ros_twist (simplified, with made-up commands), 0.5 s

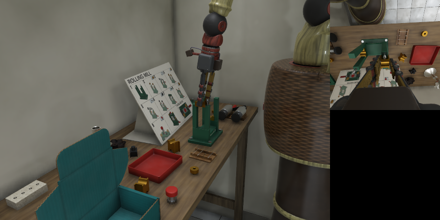R 391 228 183, 16 2 -99, -3 100 2, 27. Camera -4 1128 490, 50 -80 -33, -85 -52 -5

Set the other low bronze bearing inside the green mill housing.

twist: {linear: {x: 0.001, y: 0.000, z: -0.113}, angular: {x: 0.00, y: 0.00, z: 0.00}}
gripper: {position: 0.014}
